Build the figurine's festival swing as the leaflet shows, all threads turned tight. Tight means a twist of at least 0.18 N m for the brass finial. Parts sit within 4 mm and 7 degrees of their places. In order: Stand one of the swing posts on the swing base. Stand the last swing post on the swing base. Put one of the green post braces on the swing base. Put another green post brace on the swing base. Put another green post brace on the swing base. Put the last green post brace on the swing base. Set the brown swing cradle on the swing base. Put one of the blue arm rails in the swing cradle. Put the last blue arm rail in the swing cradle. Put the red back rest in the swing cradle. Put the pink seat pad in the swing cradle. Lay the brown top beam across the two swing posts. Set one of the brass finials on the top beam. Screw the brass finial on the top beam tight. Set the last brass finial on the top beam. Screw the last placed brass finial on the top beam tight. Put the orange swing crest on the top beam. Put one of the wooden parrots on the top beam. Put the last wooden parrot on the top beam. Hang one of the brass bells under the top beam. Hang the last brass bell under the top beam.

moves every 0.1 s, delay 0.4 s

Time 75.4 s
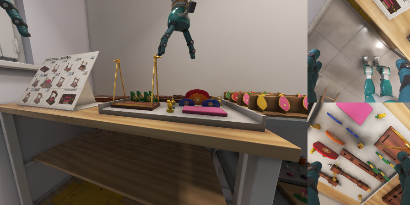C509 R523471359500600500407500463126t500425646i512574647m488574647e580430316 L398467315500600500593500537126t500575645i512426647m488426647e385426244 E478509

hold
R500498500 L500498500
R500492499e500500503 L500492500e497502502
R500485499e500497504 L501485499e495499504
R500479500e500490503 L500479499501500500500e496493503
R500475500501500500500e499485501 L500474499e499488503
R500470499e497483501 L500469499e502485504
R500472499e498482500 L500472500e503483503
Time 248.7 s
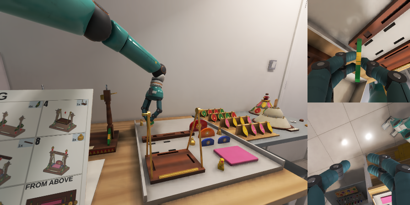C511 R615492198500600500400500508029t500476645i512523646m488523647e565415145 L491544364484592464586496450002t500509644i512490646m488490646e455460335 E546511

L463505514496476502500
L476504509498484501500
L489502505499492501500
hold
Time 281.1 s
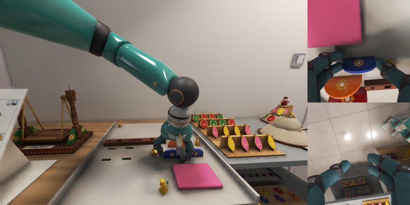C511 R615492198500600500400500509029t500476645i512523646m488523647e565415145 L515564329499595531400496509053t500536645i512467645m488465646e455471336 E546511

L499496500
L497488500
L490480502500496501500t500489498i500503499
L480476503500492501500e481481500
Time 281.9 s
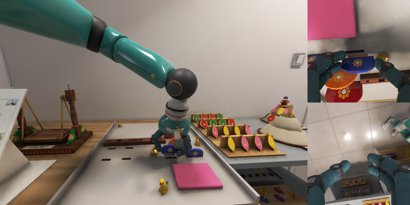C511 R615492198500600500400500509029t500476645i512523646m488523647e565415145 L511558329497595531400495505050t500535645i512471645m488464647e453468336 E546511

L457465506499485501500
L458464506499484501500
L457464506499484501500
L457464507499485501500
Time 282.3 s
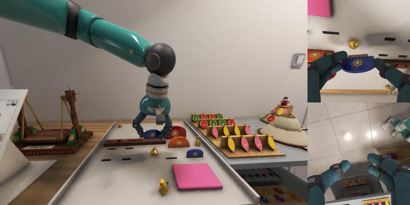C511 R614492198500600500400500508029t500476645i512523646m488523647e565415145 L495544331491595529401495486049t500535645i512473645m488464647e437458335 E546511

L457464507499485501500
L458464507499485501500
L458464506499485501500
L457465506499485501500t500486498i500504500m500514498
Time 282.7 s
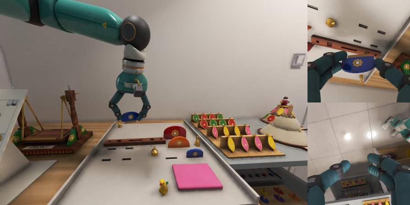C511 R615492198500600500400500509029t500476645i512523646m488523647e565415145 L476528334484596525407494464049t500535645i512473645m488464647e416452329 E546511

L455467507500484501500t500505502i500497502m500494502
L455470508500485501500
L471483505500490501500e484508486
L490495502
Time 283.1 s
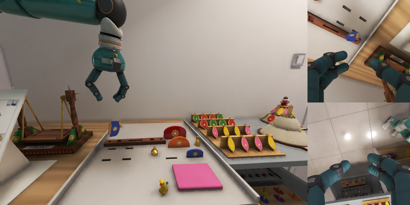C511 R615492198500600500400500509029t500476645i512523646m488523647e565415145 L457512337479596519417493444033t500525643i512473645m488477645e397451318 E546511

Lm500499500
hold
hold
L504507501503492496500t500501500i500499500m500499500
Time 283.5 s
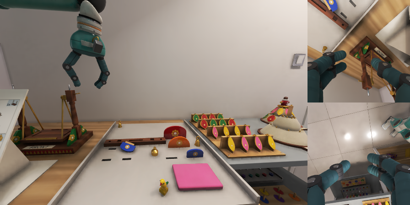C511 R615492198500600500400500509029t500476645i512523646m488523647e565415145 L442502339476596515428493431043t500531645i512470647m488470647e386453308 E546511

L509516502506483492500t500510500i500490500m500490500
L514525503508475489500t500512500i500488500m500488500
L518531503510469486500
L520534503512465484500
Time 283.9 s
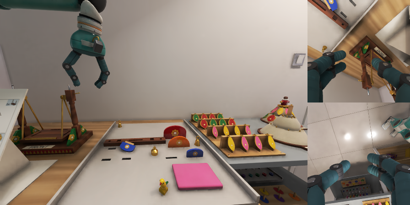C511 R615492198500600500400500509029t500476645i512523646m488523647e565415145 L443502339476596515429493430044t500531646i512470647m488470647e386454308 E546511

L520534503513464483500
L520534503513464483500
L520534503512464483500
L520534503512464483500
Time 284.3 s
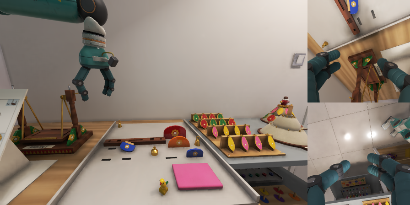C511 R615492198500600500400500509029t500476645i512523646m488523647e565415145 L449514340486597521463514408066t500542646i512459647m488459647e385453308 E546511

L520534503512464483500
L520534503512465484500
L520533503512465484500e538508529
L520533503512465484500e543511530
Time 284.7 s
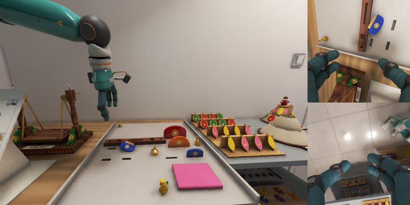C511 R615492198500600500400500509029t500476645i512523646m488523647e565415145 L458528342495594533519534408068t500543646i512458647m488458647e389453312 E546511

L519531504512466484500e547515528
L516526503509473487500
L512518502507481491500
L506509501504489495500
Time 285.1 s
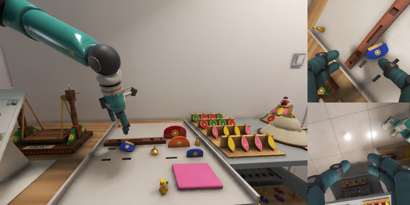C511 R615492198500600500400500509029t500476645i512523646m488523647e565415145 L467543344496588547568537437068t500543646i512458647m488458647e402455323 E546511

hold
L500500500500499499500
R500500500
hold
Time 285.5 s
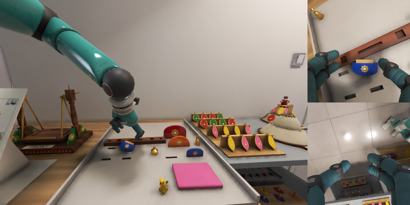C511 R615491198500600500400500509029t500476645i512523646m488523647e565415145 L473552345492583556591530470068t500543646i512458647m488458647e418461332 E546511

L499505497503502498500
L497510494505504495500
L497514493505504494500
L498514495505503494500
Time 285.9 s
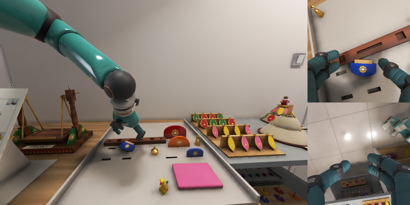C511 R615491198500600500400500509029t500476645i512523646m488523647e565415145 L473553345492583556592528472068t500543646i512458647m488458647e420462333 E546511

L499513497503502497500
L500510500501501499500
L501505501
L500502500
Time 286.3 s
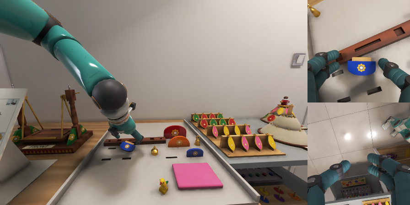C511 R615491198500600500400500509029t500476645i512523646m488523647e565415145 L473557343500579561592524469068t500543646i512458647m488458647e419465333 E546511

hold
hold
L500504501
L500507502501500500500
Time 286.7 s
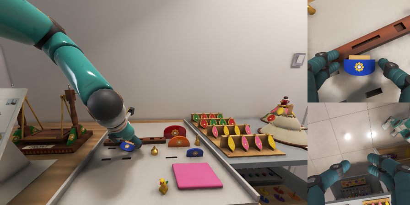C511 R615491198500600500400500509029t500476645i512523646m488523647e565415145 L473560343502578563592523468068t500543646i512458647m488458647e419468334 E546511

L500507502
L499506502
L499506502500500500500
L498505502
Lt500503501
hold
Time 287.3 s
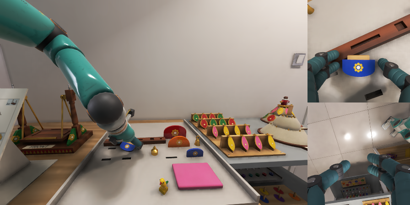C511 R615491198500600500400500509029t500476645i512523646m488523647e565415145 L473562343503577563592523468067t500542645i512458647m488458647e420470334 E546511

Lt500504501
hold
Lt500504501
L499503503
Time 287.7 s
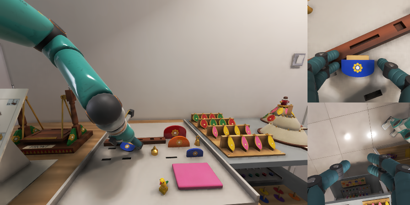C511 R615492198500600500400500509029t500476645i512523646m488523647e565415145 L473562343504577563592521468066t500541645i512458647m488458647e419470334 E546511

L499502503t500496501i500507500m500506500
Lt500497500i500503500m500503500
L499502502t500495500i500503500
Lt500491499i500505499m500505499
